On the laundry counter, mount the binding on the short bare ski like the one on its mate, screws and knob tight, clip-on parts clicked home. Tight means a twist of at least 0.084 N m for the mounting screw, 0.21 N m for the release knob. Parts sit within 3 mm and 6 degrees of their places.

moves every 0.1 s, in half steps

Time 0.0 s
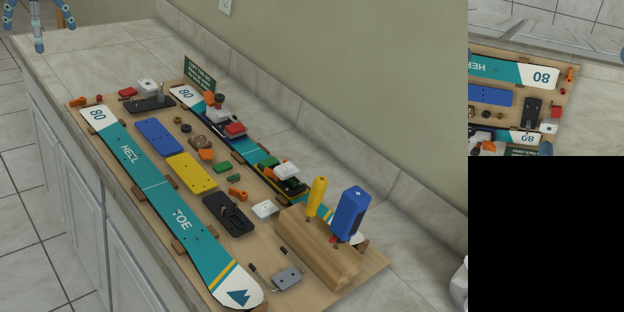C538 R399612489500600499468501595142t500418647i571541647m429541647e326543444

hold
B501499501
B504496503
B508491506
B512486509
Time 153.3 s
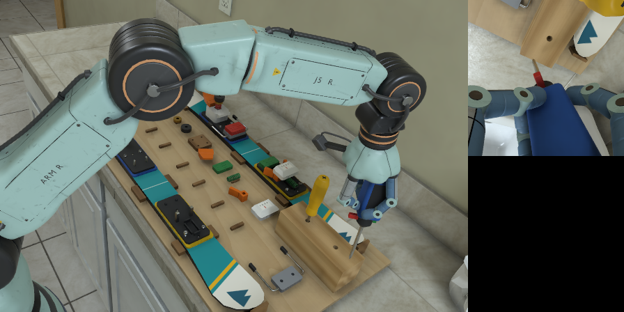C538 R575629389514599501580488558021t500496634i507530643m485485632e482564370

Rt503510494i464460455m532502483
Rt503513493i463456450m530505488
R499498501500502500500t503514492i464455448m532507486
R497498506504508499500t503514490i466454451m534509483
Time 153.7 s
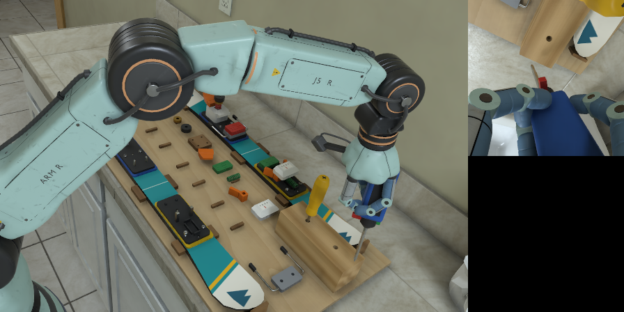C538 R575630389514599501581488558020t500497637i507530644m487483634e482564370

R494500508506514497500t502514490i468453453m536511482
R491500514510522496500t502514489i468452451m537514482
R487502518514530494500t502514489i469451450m537516482
R486502520516532496500t501514489i469450449m538519483
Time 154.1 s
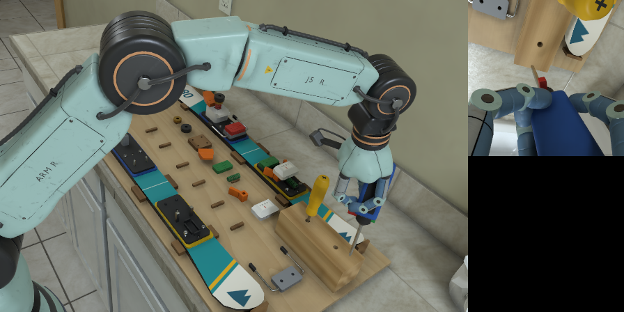C538 R574630393517598506589482543020t500497637i507529644m488483634e479561370

R486504520516532496500t501514489i470449448m538520483
R489504517513528496500
R490502513510522496500
R493500510506514497500t500515488i470448447
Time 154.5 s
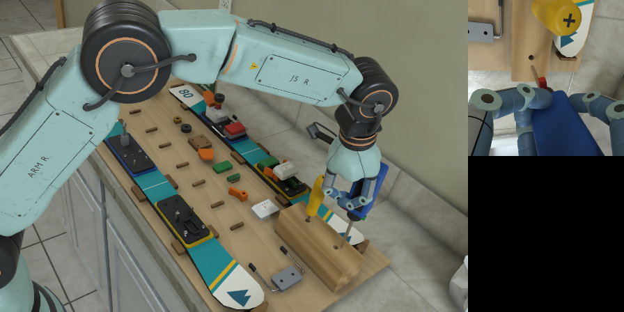C538 R571632396521597511595476522020t500497637i507529644m487483634e474558370

R497498506504508499500
R499500501501504499500
hold
R499498501500500500500
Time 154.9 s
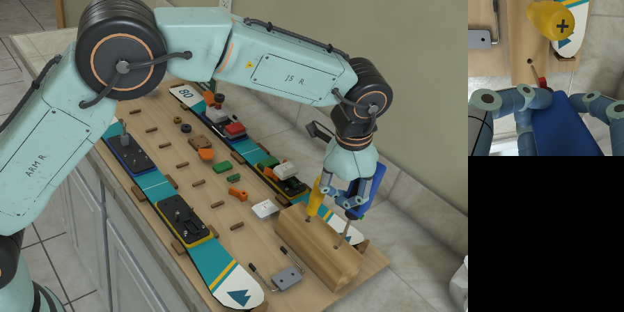C538 R571632397523597512595475517020t500497637i507529644m487483634e474557370

hold
hold
R499500499501500501500
R496502499503500503500t500516488i471447448
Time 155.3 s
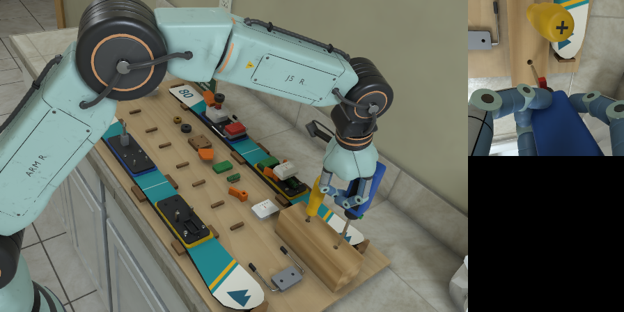C538 R570632397522597513596476517020t500497637i507529644m487483634e474557370

R496504499503500503500
R499508499
R500514500
R500520500
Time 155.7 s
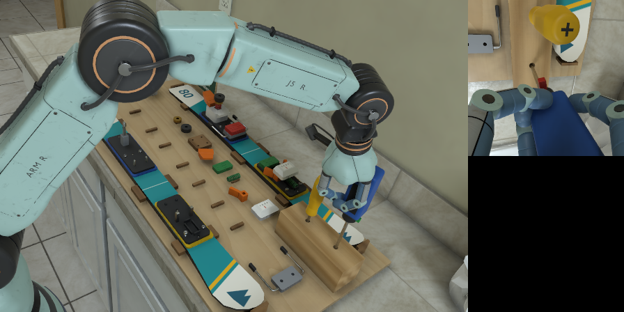C538 R570634397520597514596477517019t500498637i507529644m487483634e474558369

R499528499
R499536499
R500540500
R500540500
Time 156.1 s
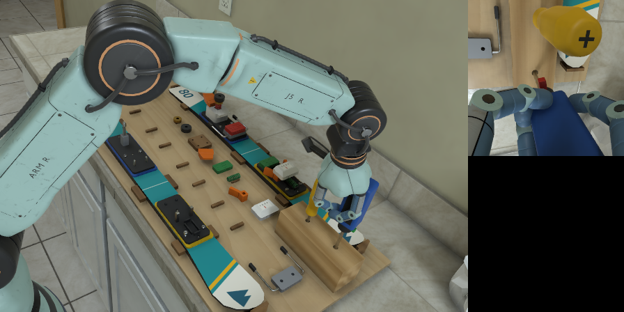C538 R570642397520597514596477517019t500498637i507529644m487483634e476559370

R499536499t500515487m539520482
R499530499
R500518500
R500510500
